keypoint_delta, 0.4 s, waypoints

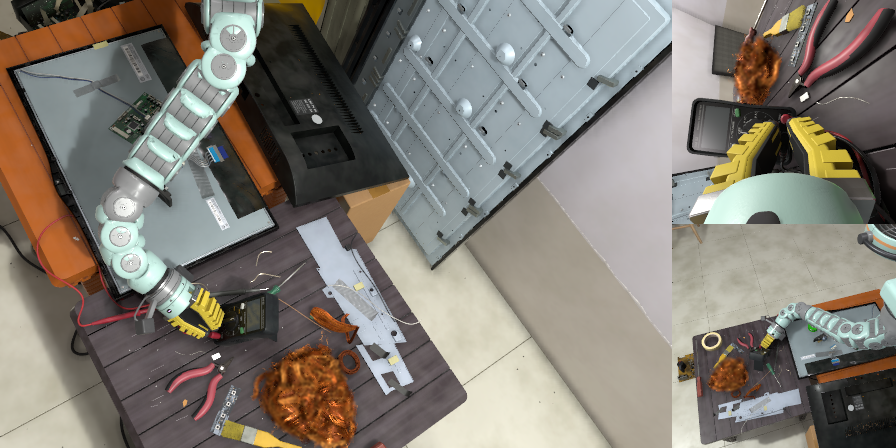R -9 1088 296, 76 50 -42, -62 74 -26, 6. Camera 1120, 18 89 42, 98 -20 0

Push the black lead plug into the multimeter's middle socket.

R501502500507492502494506497
